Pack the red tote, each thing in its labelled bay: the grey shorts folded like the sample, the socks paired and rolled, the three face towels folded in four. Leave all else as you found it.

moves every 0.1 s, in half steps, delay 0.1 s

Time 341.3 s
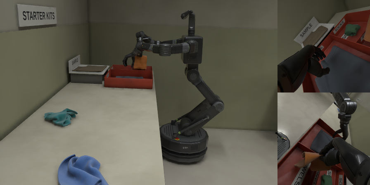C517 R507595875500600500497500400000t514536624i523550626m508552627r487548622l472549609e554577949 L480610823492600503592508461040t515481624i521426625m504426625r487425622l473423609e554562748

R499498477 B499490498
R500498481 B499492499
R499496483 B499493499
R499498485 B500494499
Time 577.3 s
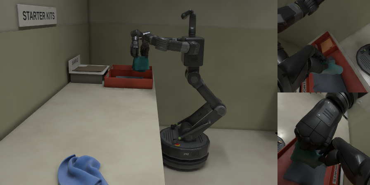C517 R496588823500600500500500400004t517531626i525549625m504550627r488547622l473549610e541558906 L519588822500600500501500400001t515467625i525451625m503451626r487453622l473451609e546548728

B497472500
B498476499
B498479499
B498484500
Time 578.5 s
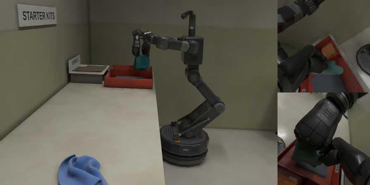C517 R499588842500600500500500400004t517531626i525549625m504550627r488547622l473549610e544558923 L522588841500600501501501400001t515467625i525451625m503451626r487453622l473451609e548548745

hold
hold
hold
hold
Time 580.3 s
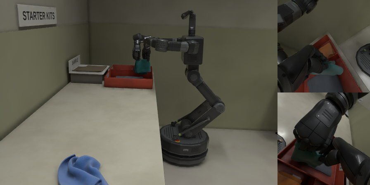C517 R501599846500600500499500400004t517531626i525549625m504550627r488547622l473549610e546564928 L524600845500600500500500400001t515467625i525451625m503451626r487453622l473451609e546553747

R504520546 L504518546e479500537
R503516547e516506535 L504516546499500502500e481496540
R505514548 L503512547
R503510547 L503512547
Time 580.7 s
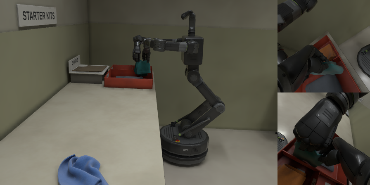C517 R501603853500600500499500400004t517531626i525549625m504550627r488547622l473549610e549568934 L524603852500600500499500400001t515467625i525451625m503451626r487453622l473451609e543554754

R503516547 L503514547
R503514547 L503514547
R503514547 L503514547
R503514547 L504514546
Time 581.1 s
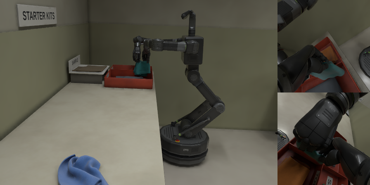C517 R501606863500600500499500400004t517531626i525549625m504550627r488547622l473549610e552569940 L524606863500600500499500400001t515467625i525451625m503451626r487453622l473451609e539555762

R504514546 L504514546
R504514546 L502516545e488504542
R504516546 L504518546e490502545
R502518545 L505518544
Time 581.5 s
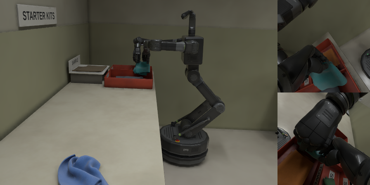C517 R502610872500600500499500400004t517531626i525549625m504550627r488547622l473549610e556571946 L524610871500600500499500400001t515467625i525451625m503451626r487453622l473451609e537556770

R502518545 L504516546
R503520543 L505518544
R505520544e518502523 L503520543
R503518543 L503520541
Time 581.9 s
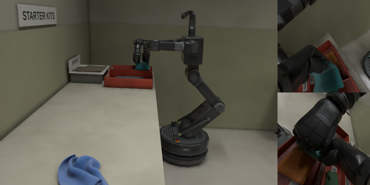C517 R502614881500600500499500400004t517531626i525549625m504550627r488547622l473549610e559573951 L525614880500600500499500400001t515467625i525451625m503451626r487453622l473451609e535557779

R503520541503500499500 L503522541
R504524539504500499500 L503522541
R503526537 L502526539
R503528537504500501500 L503528535
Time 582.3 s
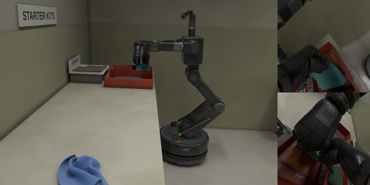C517 R502618889500600501499501400004t517531626i525549625m504550627r488547622l473549610e562574954 L525618889500600500499500400001t515467625i525451625m503451626r487453622l473451609e534560787

R502530534504500501500 L504532533e502516540
R503532530504500499500 L503532530
R502534526504500499500 L502532526
R503532524504500499500 L503532522
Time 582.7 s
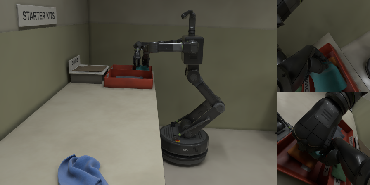C517 R502625896500600503499503400004t517531626i525549625m504550627r488547622l473549610e565576956 L525625895500600500499500400001t515467625i525451625m503451626r487453622l473451609e534563794

R502530520504500501500 L504530520
R503528518 L503528518
R502524513504500501500 L504526514
R503522509 L503524511
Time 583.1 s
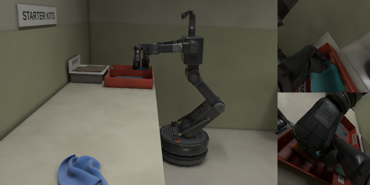C517 R502631900500600505499505400004t517531626i525549625m504550627r488547622l473549610e567578957 L525631899500600500499500400001t515467625i525451625m503451626r487453622l473451609e535568799

R503520505 L502520507
R503518503 L503516505
R501512503 L501512503
R500510500502500501500 L501510503
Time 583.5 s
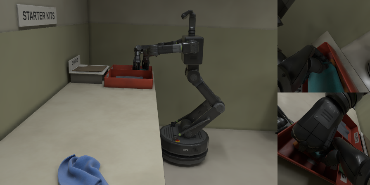C517 R502635902500600506499506400004t517530626i525549625m504550627r488547622l473549610e567580957 L525634901500600500499500400001t515467625i525451625m503451626r487453622l473451609e536571801

hold
L503502499
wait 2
R503498497t500526491i495489495m500493496r500501500l499502500 Lt502475491i495511495m501506496r500498500l499499500
Rt499515495i496498498m500502497r500507500l497508500 L503498497t501487495i496502498m501497498r500493500l498492501
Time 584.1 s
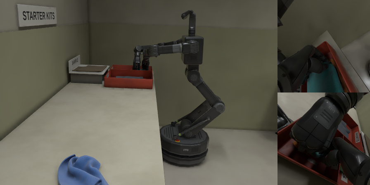C517 R502636902500600507499507400004t517530626i525549625m504550627r488547622l473549610e567580957 L525636902500600500499500400001t515467625i525451625m503451626r487453622l473451609e536572802

R503496497t498502498i497511501m500512499r500516500l499515501 L503496497t500500498i497490500m501489500r500484500l499485501
Rt499497499i497515500m500511500r500513500l500516500 Lt501506500i499486500m501486500r500487500l500483500
R501496496i498514499m500512499r500507499l501510499 L501494498t501507500i498486499m500487499r501492499l501491499
R501496496t500495500i498511499m500507499r500506500l501505499 Lt501507501m500491499r500494500l501495499
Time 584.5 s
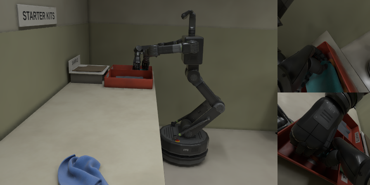C517 R502636902500600507499507400013t515531624i522559626m504560626r487560622l471563610e567580957 L525636901500600500499500400011t514467624i522441626m504441626r487440622l472437610e536572802

R501494496m500503500 L501494496t500503500i499498500m500497500r500496500
R501494496t500499500i499504500 L501494496t500501500m500501500
Rt500503500i500503500m500501500r500499500l500499500 Lt500499500i500502500m500502500
R501496496t500510499i501498500m500500499l500498500
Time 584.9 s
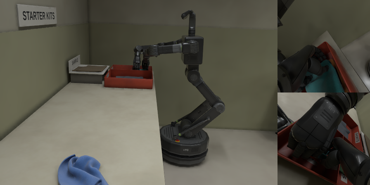C517 R502635902500600507499507400026t515527624i520569625m504566625r487566622l472567609e567580957 L525635901500600500499500400024t515473624i521433626m504433625r488434622l473432609e536571802

Rt501516496i501493499m500498499r500498500 L501496498
Rt502520493i500489498m500496499
Rt501513495i500492498m500496499r500499500l500499500
Rt500504499i500497500r500498500l500499500
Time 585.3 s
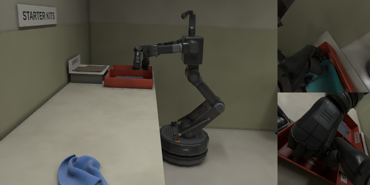C517 R502635901500600507499507400010t516540622i521565624m504565624r488564622l472565609e567580957 L525635901500600500499500400023t515472624i521434625m504435625r488434622l473432609e536571802

Rt500500501i500499500m500499500l500499500 L503498497
Rt499498501i500500501l500499500
Rt499498501r500499500l500498500
Rt499497501m500499500r500498500
hold
R501496496t500498501l500499500 L501496496
Ri500501500
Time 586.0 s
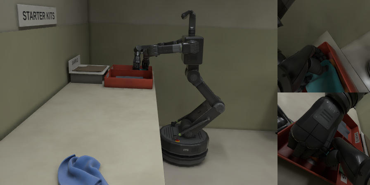C517 R502635901500600507499507400013t515536624i521565625m504564625r488560622l473563609e567580957 L525635901500600500499500400022t515472624i521434625m504435625r488434622l473432609e536571801

Rt500499500l500499500
Rr500499500 L501498496
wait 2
R503492499 L502490501
R503486499 L502480501
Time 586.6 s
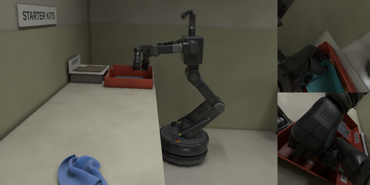C517 R502635901500600507499507400016t515534624i521566625m504563625r488559622l473562609e567580957 L525635901500600500499500400022t515472624i521434625m504435625r488434622l473432609e536571801

R503476499m500500501 L501464503
R502470501 L503454499
R500462500 L502444494
R501456498e495478503 L503438484
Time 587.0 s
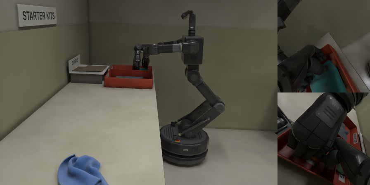C517 R502631901499600507499507400016t515534624i521566625m504564626r488559622l473562609e567579958 L525628901500600500499500400022t515472624i521434625m504435625r488434622l473432609e535568801

R502450494498500499500e495476503 L501434471
R502448492e497478503 L501436458
R502450488496502499500e496482501 L500440448499498502500
R501450484496502499500t500494501m500502500r500507500l500506500 L500446441499498504500
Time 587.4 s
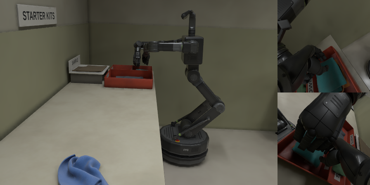C517 R502622901500600506499506400016t515534624i521566625m504564626r488559622l473562609e566575958 L525617896500600500499500400022t515472624i521434625m504435625r488434622l473432609e534562796

R498450480496504501500 L499450439500496506500
R499452479 L496454436500496506500
R497454478497504501500 L494458433500496506500
R493454477496504499500 L493462430499496508500
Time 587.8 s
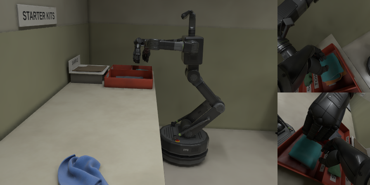C517 R502613897500600504497504400022t515529625i521566625m504565626r488566622l473567609e565572958 L524608884495600500502500400022t515472624i521434625m504435625r488434622l473432609e534556784

R490456474496506499500 L493466430499496508500e512472439
R486458472 L491470430499496508500
R487462470497504501500 L491476430498498506500
R484466472497504501500 L491482430498498506500
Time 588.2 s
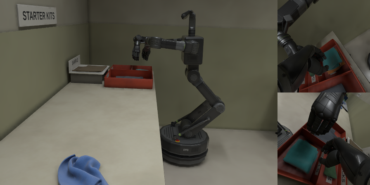C517 R499605893500600502494502400022t515529625i521566625m504566626r488566622l473568609e563569956 L522602871490599500505500400022t515472624i521434625m504435625r488434622l473432609e537551771

R485472474 L493486439499498504500
R487474477500504500500 L494490448501498504500
R491482482 L496494461
R494486487 L497496472499498502500
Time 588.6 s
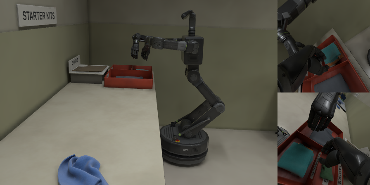C517 R496601888500600501491501400022t515529625i521566625m504566626r488566622l473568609e559567952 L521600860487599500506500400022t515472624i521434625m504435625r488434622l473432609e540550761

R498492493497502501500 L499498485
hold
hold
hold
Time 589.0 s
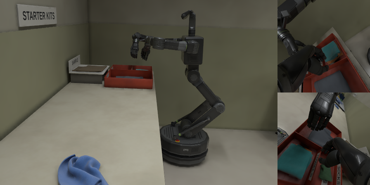C517 R495600887500600500490500400022t515529625i521566625m504566626r488566622l473568609e559566951 L520600857487599499507500400022t515472624i521434625m504435625r488434622l473432609e541551757

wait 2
R503498499502502501500t500498500i500501500m500502500r500502500l500502500 L502496494
R502500501502506501500t500496500i500503500m500504500r500504500l500504500 L501494490500498500500
R504500501502512501500 L501492484500496500500
R506502502500518500500 L501492477500494500500
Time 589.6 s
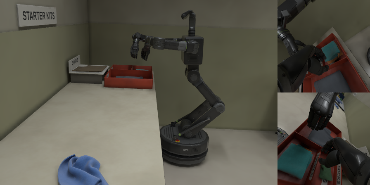C517 R495600887500600500489500401025t515527625i521567625m504567626r488568622l473570609e559566951 L520599857487599499507500400022t515472624i521434625m504435625r488434622l473432609e542550757

R506502500501522498500i500501500e513494517 L500492473501492498500e514492477
R506504502501526498500 L500490468501492498500
R506506502503530499500 L501488465501490498500
R506508502502532501500 L501488458501488498500
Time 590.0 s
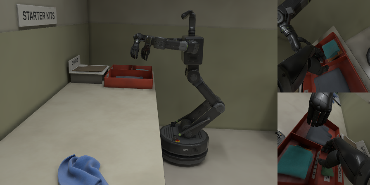C517 R496600887501600501476501403030t515525625i521569625m504569626r487570622l473571609e561566954 L520598852488599499511500401022t515472624i521434625m504435625r488434622l473432609e544549753

R508510501502534501500 L500488456501488496500
R506512500502536501500 L500488454501488496500
R506514500503538499500 L500488454501488496500
R507514498503538499500 L501490452499486496500
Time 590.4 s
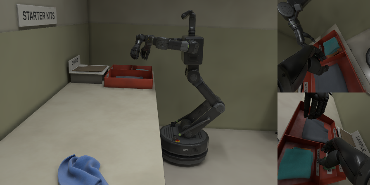C517 R497603888501600502455502411030t515525625i521569625m504569626r487570622l473571609e564566958 L520596844490599499519501402022t515472624i521434625m504435625r488434622l473432609e548549746

R507512498503538499500 L500492454499486496500
R507514498502538501500 L498492453501486496500e528492467
R508516496500538500500 L500494454501486496500e528496467
R508516494501538498500 L501496452501486496500
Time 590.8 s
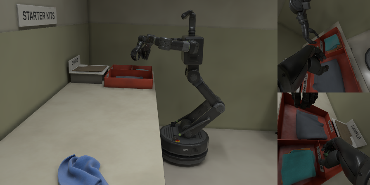C517 R498606888502600503434504425030t515525625i521569625m504569626r487570622l473571609e566565960 L519595836492600498528500404022t515472624i521434625m504435625r488434622l473432609e553549739

R509522492501536498500 L500502454501484496500
R506516489501536498500e495498496 L494496454501482498500
R507522485501538498500e492498493 L494498454501482498500
R507524485501538498500 L494498454501482496500
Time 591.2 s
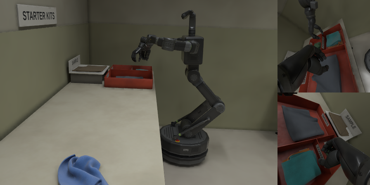C517 R499609887503600502420504441030t515525625i521569625m504569626r487570622l473571609e567565960 L519594828495600499536501407022t515472624i521434625m504435625r488434622l473432609e558549732

R507526484503538499500 L492498453501482496500
R506528483503538499500 L490496455501482496500
R506532483503536499500 L489498456501482498500
R505534485501536498500 L488498458501482498500
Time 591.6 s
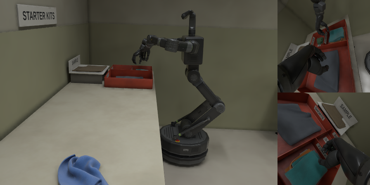C517 R500615884506600502406506465030t515525625i521569625m504569626r487570622l473571609e564566957 L517595818497600499548500413022t515472624i521434625m504435625r488434622l473432609e564551727

R504534487501532498500 L492498461501484498500
R504536489501528498500 L492498466501486496500
R502536492501524498500 L492498472501488498500e517496487
R502534494501520498500 L493498477501490498500
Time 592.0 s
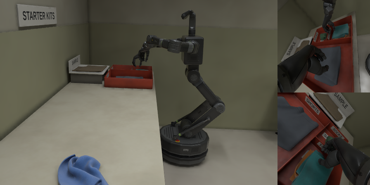C517 R501622881507600501401508486030t515525625i521569625m504569626r487570622l473571609e561570953 L515594810499600500558500418022t515472624i521434625m504435625r488434622l473432609e569552723

R501528496501516498500 L495496484500492500500
R503522497500512500500 L498498487
L500498494500498500500
L501498498
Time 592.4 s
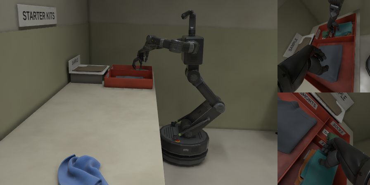C517 R501628880509600500400509498030t515525625i521569625m504569626r487570622l473571609e559573950 L514594806500600500562500422022t515472624i521434625m504435625r488434622l473432609e571551722

R502498501
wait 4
R501498503 L503498505
hold
hold
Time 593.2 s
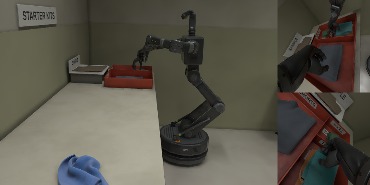C517 R501628879508600500400508499030t515525625i521569625m504569626r487570622l473571609e559574950 L514594806500600500562500422022t515472624i521434625m504435625r488434622l473432609e571551722

R503498503
hold
hold
R501502503501500498500t500495500i500505500m500504500r500504500l500505500
R501508503t500494500i500506500m500506500r500506500l500506500
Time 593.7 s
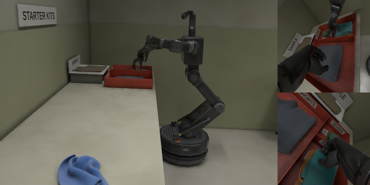C517 R501628880508600500400508499030t515525625i521569625m504569626r487570622l473571609e559574950 L514595807500600500562500422022t515472624i521434625m504435625r488434622l473432609e571551722

R501516504499500496500l500505500e499500497
R503520503499500496500
R503522503
R504524501499500497500
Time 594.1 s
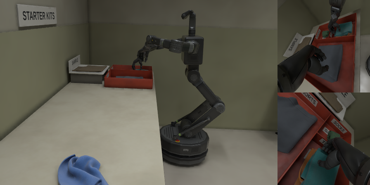C517 R501631880511599500401511499041t515519625i521575625m504575626r487576622l473577609e559574950 L514594807500600500562500422022t515472624i521434625m504435625r488434622l473432609e571551722

R501524503
R501522503
R501520503
R500514500
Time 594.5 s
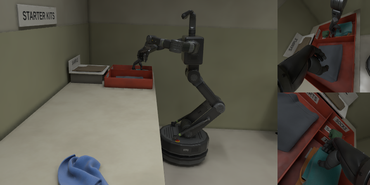C517 R501636881512599500401512499041t515519625i521575625m504574626r487576622l473578609e560576950 L514594806500600500562500422022t515472624i521434625m504435625r488434622l473432609e571551722

R500506500
Rm500502499
Rm500503499
hold
Rt500500499
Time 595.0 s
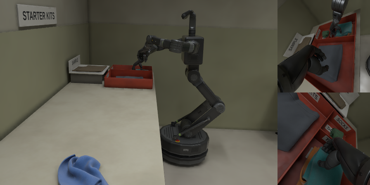C517 R501638880512599500401512499041t515518625i521575625m504574625r487576622l473578609e560577950 L514594807500600500562500422022t515472624i521434625m504435625r488434622l473432609e571551722

R501498503t500507500i500494500m500496501r500494500l500495500
R504498501t500511500i500489500m500490501r500488500l500489500
R506498502t500507499i500497499m500499500r500494500l500494500
R510498501t501516496i500492498m500496498r500494499l500494500
R510496501t502523493i500489497m500494498r500495499l500495500 L504498501
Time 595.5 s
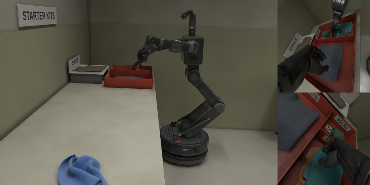C517 R501638880512599500401512499027t515526625i521567625m504568626r487567622l473569609e560577950 L514595806500600500562500422022t515472624i521434625m504435625r488434622l473432609e571551722

R510496501
R508498501t501511496
R510498501t501509497i499494498m500496499r500498500l500498500
Ri499493498m500496499r500498500l500498500
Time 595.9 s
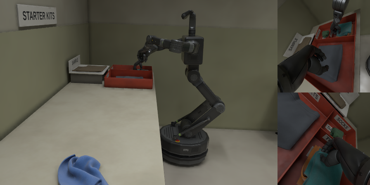C517 R503637881512599500401512499008t516540621i521562624m504564624r487562621l473564609e560577950 L514595807500600500562500422022t515472624i521434625m504435625r488434622l473432609e571551722

Rl500498500
Rt501507498i500494499r500498500l500498500
Rt500504499i500495499m500497500
Rt500502500i500496500m500498500r500498500
Rt500501500i500497500l500499500
